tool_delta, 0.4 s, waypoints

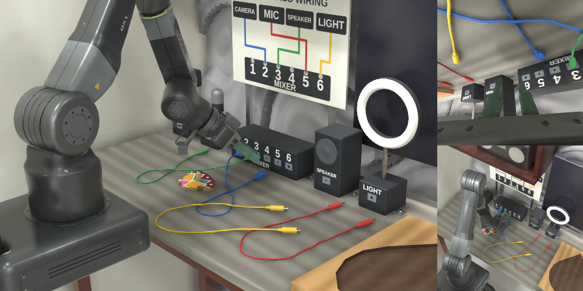R 58 582 1427, 72 67 18, -24 0 97, 26. Base. Camera 679, -1 36 93, 100 3 0

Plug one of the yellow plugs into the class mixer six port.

R528400520537505534500 B500500500
